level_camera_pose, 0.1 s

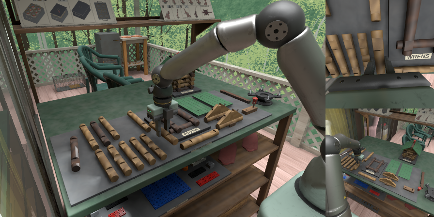R 0 438 680, 0 100 0, 81 0 58, 26. Camera 504, 0 44 90, 100 0 0
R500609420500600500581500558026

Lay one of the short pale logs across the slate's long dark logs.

R500605425500600500574500567018
